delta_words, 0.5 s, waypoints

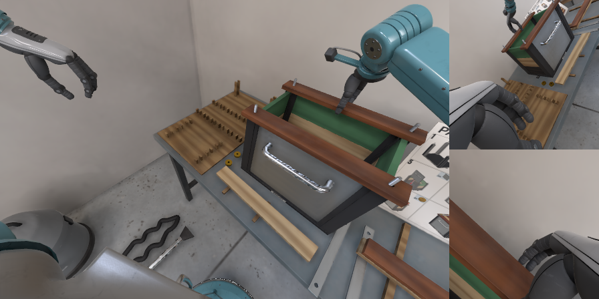R 357 284 431, -1 100 0, 70 1 71, 60, tips 15 9 125, 23 84 125, 6 84 125. L -362 216 378, 0 100 0, -94 0 -34, 26, tips 15 -26 124, 24 -67 125, 6 -67 125. Base. Head 20 49. Camera 558, 0 75 66, 100 0 0

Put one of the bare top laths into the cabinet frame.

R right 23 up 55 near 41 ccw 8 open 1t500500500i500500500m500500500 L right 43 up 33 near 8 ccw 2 open 38t500519500i500481500m500481500 B500500500 E499500
